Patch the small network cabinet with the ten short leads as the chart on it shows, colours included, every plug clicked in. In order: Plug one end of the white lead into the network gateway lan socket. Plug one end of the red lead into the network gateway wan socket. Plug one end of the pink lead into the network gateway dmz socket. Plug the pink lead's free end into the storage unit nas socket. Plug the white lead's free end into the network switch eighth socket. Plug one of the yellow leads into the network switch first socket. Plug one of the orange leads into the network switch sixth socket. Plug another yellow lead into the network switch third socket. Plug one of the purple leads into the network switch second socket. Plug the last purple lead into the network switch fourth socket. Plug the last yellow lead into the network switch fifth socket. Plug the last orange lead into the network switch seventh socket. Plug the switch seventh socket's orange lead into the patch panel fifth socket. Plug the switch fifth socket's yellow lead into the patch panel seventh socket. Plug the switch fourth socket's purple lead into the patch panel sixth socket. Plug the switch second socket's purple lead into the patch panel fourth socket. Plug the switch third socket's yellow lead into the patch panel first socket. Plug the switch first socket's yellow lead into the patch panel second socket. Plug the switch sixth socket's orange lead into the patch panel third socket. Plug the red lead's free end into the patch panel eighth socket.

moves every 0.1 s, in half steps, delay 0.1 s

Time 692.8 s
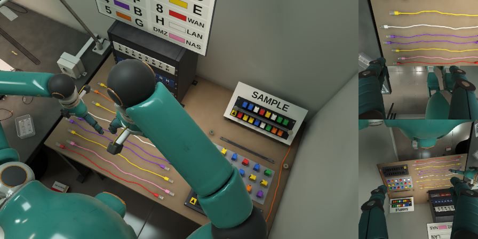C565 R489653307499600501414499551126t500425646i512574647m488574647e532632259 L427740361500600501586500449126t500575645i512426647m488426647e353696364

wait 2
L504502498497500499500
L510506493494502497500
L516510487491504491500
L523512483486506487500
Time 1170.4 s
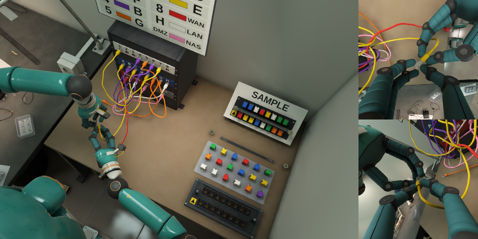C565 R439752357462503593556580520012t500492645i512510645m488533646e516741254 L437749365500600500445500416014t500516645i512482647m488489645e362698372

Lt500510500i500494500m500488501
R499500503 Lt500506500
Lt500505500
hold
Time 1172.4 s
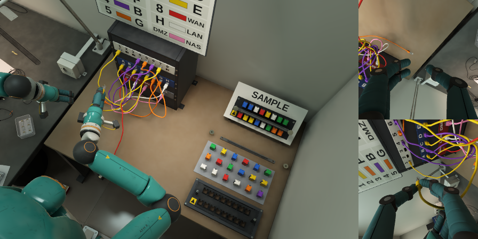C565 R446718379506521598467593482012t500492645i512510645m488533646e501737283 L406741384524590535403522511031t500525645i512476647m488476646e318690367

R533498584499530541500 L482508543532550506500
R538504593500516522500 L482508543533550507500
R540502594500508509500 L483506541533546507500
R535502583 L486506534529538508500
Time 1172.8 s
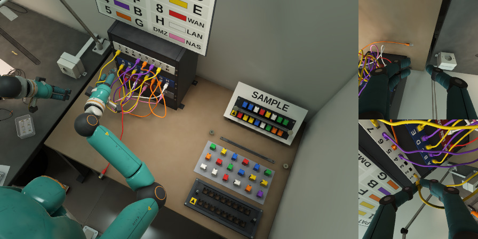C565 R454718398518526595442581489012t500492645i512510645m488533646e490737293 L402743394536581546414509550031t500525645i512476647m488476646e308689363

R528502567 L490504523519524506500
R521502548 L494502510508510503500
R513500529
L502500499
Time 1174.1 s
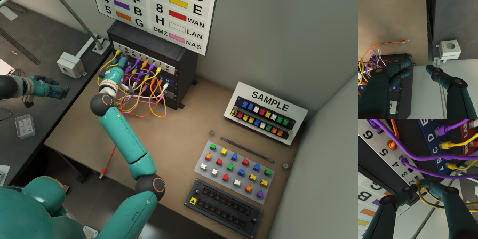C565 R461718414516524596442581489013t500492645i512510645m488533646e489730298 L400743399540577550422500563031t500525645i512476647m488476646e303688360

R506494499
R508492498
R508492498
hold
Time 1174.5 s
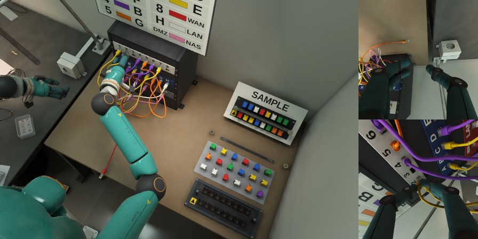C565 R463717414516525596442581489013t500492645i512511645m488534647e489729298 L400743399540577550422500563031t500525645i512476647m488476646e303688360

R501498502505504497500
R499502503513512495500
R496506502520516494500e463534499
R496508505521518493500
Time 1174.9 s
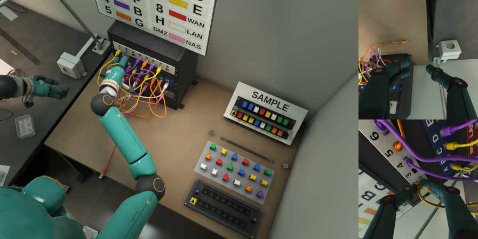C565 R463717414522519596444582497012t500493645i512512645m488533646e486733298 L400743399540577550422500563031t500525645i512476647m488476646e303688360

R497508506521518493500
R497508506519518492500
R495506507517516493500
R495506507515514494500
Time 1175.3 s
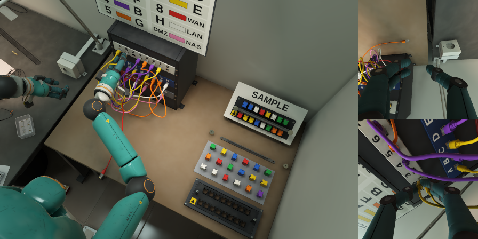C565 R462719415534504594448584515012t500493645i512512645m488533646e478738298 L400743399540577550422500563031t500525645i512476647m488476646e303688360

R496506505511510494500
R496504505507506496500
hold
hold
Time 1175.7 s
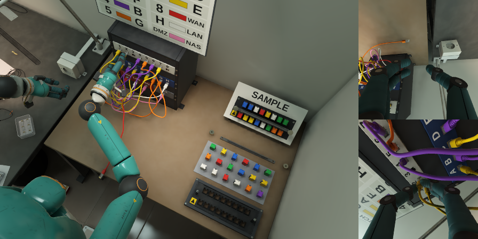C565 R461720415540497592452585524012t500493645i512512645m488533646e474738299 L400743399540577550422500563031t500525645i512476647m488476646e303688360

hold
hold
R507502510
R513502516
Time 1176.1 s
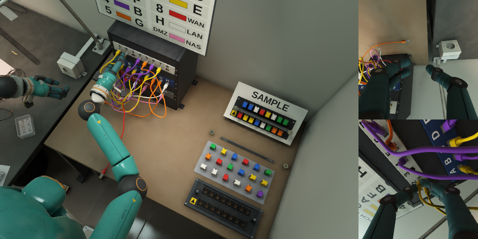C565 R461720415540497591452585524012t500493645i512512645m488533646e474738299 L400743399540577550422500563031t500525645i512476647m488476646e303688360

R516502517
R515502515
hold
R514504513
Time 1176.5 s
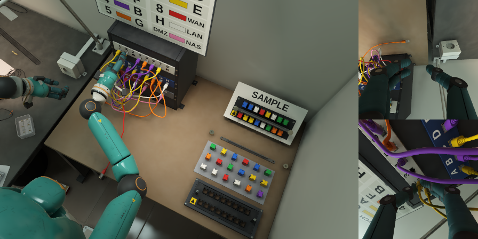C565 R462720416540497592452584524012t500493644i512511644m488533646e474738299 L400743398540577550422500563031t500525645i512476647m488476646e303688360

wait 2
R513504511
hold
R514506513
R515508515
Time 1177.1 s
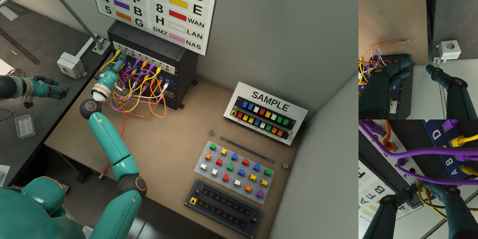C565 R462720417540496592452584524012t500493644i512511644m488533646e474738300 L400743398540577550422500563031t500525645i512476647m488476646e303689360

R516510518
R518510522
R522510525
R522510525
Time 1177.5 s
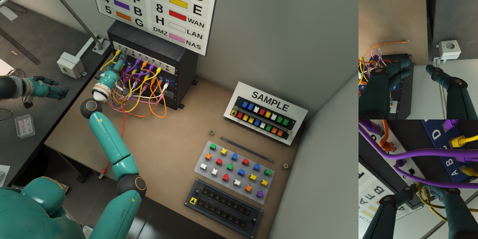C565 R462720418540496592452584524012t500493644i512511644m488533646e474737300 L400743398540577550422500563031t500525645i512476647m488476646e303688360

R521508523
R523508522
hold
R521508518
R511502508
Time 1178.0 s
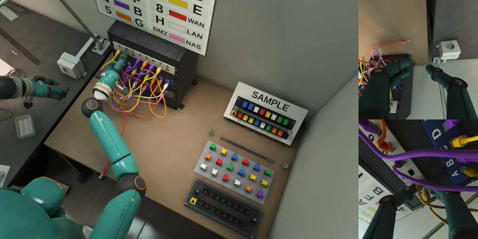C565 R462720418539496592452584524012t500493644i512510643m488533646e474737300 L400743398540577550422500563031t500525645i512476647m488476646e303689360

R500498496
R495496491
R494496489
R494496489
